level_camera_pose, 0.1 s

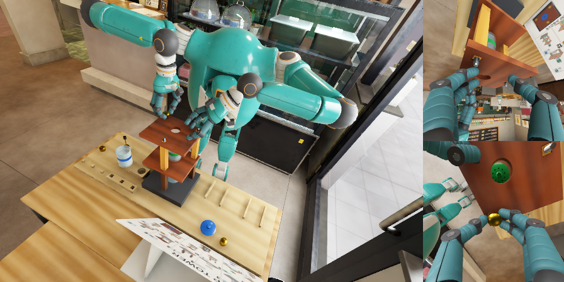R -99 418 592, 0 100 0, -70 0 -71, 18, tips 0 -18 145, 12 17 147, -12 17 146. L -5 417 507, -65 76 -4, 6 0 -100, 51, tips 0 34 145, 12 -33 146, -12 -33 147. Base. Camera 751, 10 67 74, 99 -15 0
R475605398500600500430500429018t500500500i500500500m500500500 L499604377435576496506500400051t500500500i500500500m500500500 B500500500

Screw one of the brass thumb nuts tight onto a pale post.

R475605398500600500405500469003t500505499i500497499m500497499 L499605377435576495506499400052i500497501
